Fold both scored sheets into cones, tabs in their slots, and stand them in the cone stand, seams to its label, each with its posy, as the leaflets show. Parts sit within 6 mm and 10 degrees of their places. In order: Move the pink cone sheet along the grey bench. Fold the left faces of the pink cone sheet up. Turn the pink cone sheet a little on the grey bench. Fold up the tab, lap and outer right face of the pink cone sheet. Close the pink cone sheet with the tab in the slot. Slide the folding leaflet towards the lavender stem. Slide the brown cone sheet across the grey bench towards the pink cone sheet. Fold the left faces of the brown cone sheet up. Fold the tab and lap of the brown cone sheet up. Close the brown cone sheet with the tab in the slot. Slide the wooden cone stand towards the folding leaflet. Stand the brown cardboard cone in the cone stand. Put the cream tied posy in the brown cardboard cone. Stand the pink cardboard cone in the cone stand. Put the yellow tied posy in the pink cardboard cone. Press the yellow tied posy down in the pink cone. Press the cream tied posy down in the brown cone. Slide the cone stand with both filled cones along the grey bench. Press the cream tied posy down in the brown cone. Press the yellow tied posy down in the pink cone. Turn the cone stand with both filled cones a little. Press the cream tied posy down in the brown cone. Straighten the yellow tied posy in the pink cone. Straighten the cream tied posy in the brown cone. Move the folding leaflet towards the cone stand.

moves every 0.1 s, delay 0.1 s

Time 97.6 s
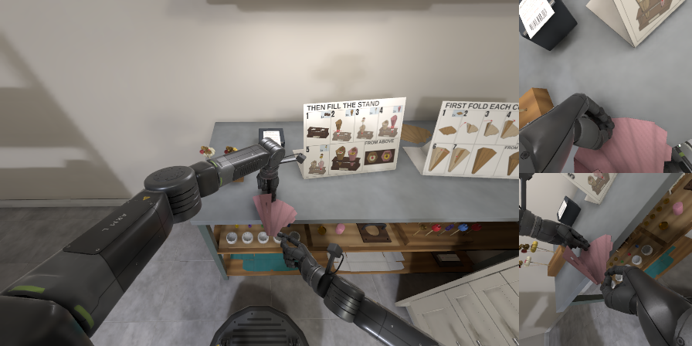C547 R510649308407520530536556574000t533578594i529610621m505540564r490538558l478538555e604616225 L513652358500584446500446416000t514460623i523452625m506451625r490459561l478460555e456580311 E500547

R503499496
R509499493 L499501499499500500500t500498499
R514499488 L499496500
R518500484 L500490501
R519500483 L505483498
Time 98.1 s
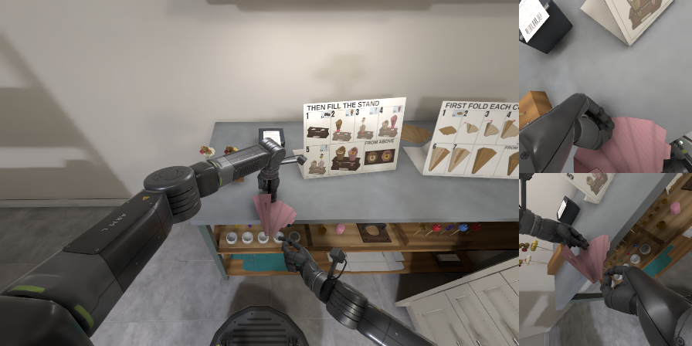C547 R514649304407520530536556574000t533578594i529610621m505540564r490538558l478538555e608612220 L513652358499584446499446416000t515459623i524450625m506450625r490459561l478460555e456579311 E500547

R519501486 L510479493
R519502500500498499500 L513481489m500501500
R520503517500495498500 L514486487
R520503527499494497500 L514489487i500501500
R520503528499494497500 L513490488m500501499
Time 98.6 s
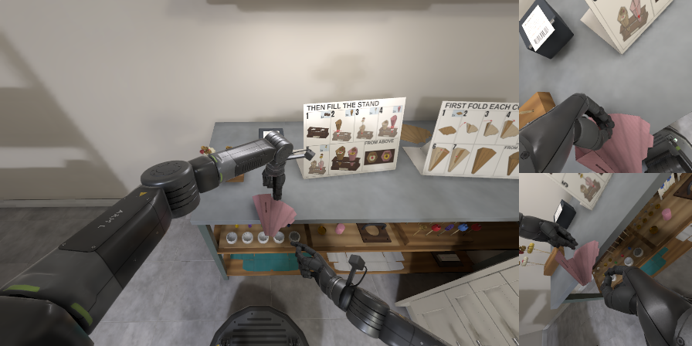C547 R524650304406522526534556576000t533578594i529610621m505540564r490538558l478538555e617604225 L519643354499584446499446416000t515459623i524450625m506450625r490459561l478460555e456577313 E500547

R513501517 L508494492
R505499506500498499500 L503497496i499502499m500501499
Lt499498500
hold
hold
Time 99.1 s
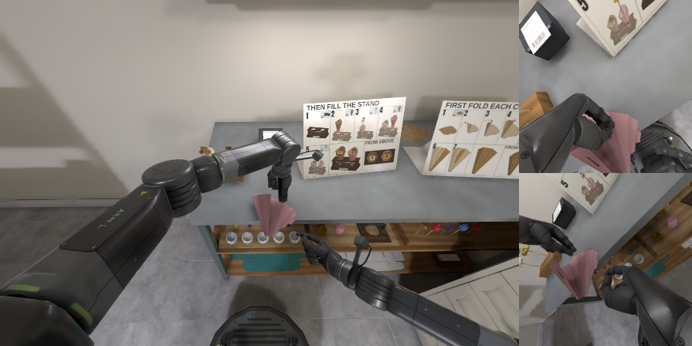C547 R529651310405524522532556577000t533578594i529610621m505540564r490538558l478538555e620600231 L522642351499584446499446416000t515459623i524451625m506450625r490459561l478460555e456577312 E500547

hold
hold
R498499500 L499499500
hold
hold
L499499500
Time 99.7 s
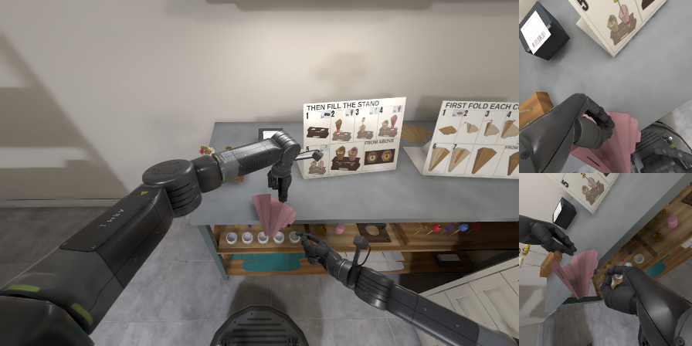C547 R529651310405524522532556577000t533578594i529610621m505540564r490538558l478538555e620601231 L522642351499584446499446416000t514459623i524450625m506450625r490459561l478460555e456577312 E500547

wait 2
R500502510500497500500 L515509489500497500500e513502497
R500504519500495500500 L528519480500495500500
R497503520500496500500 L524524482500496500500
R493502514 L509522491
R489501509 L499518497
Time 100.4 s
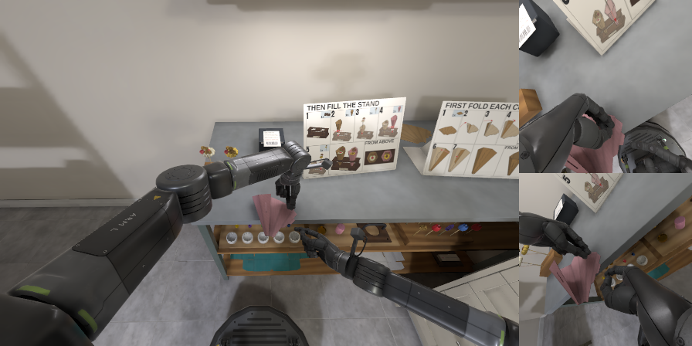C547 R528653316404524517528556578000t533578594i529610621m505540564r490538558l478538555e620600241 L530649345501584445503445416000t514459623i524450625m506450625r490459561l478460555e463580309 E500547

R490499507 L497512498
R493495504 L498506499
R497492502
R500492500
R501492499 Lt500497499
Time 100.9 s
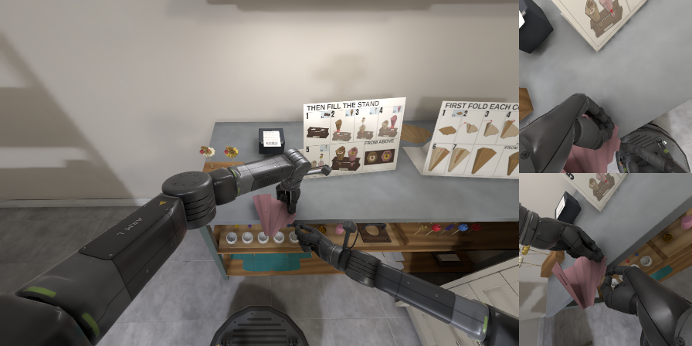C547 R525651319404524517528556578000t533578594i529610621m505540564r490538558l478538555e619601244 L530653346502584446503446416000t514460624i523453624m506453624r490459561l478460555e464581309 E500547

R500491500i500499501 Lm500499501
R498491501
R496491503
R494493504 Li501498501
R493495506 Lt500497499
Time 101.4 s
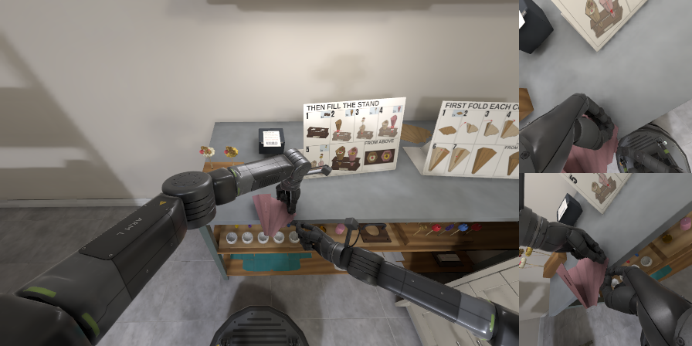C547 R525648320405524517528556578000t533578594i526610621m505540564r490538558l478538555e620600245 L530653346502584446503446416000t514461624i523454624m506453624r490459561l478460555e464581309 E500547

R492498506i504499500 Li501497501m500498500
R494502505i504499500
R496505502 Lm500498501
R498504501
R499501500i500501500
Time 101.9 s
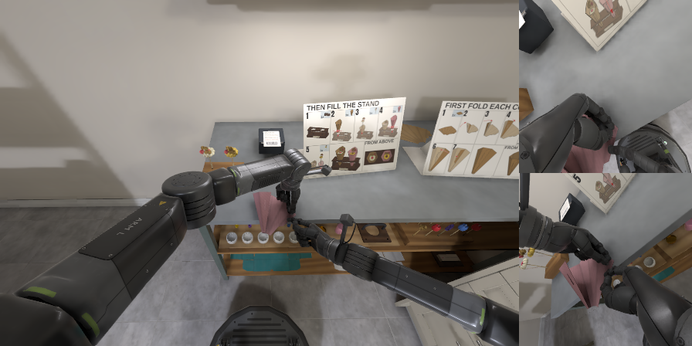C547 R523648322404524517528556578000t533578594i531608622m505540564r490538558l478538555e618602246 L530653346502584446503446416000t514461624i523453624m506453624r490459561l478460555e464581309 E500547

R500494499i499502499
R502489497
R506489493i499502499 Lm500497501
R510495489i499501500 L498503497
R511505488 L498497497t501498499
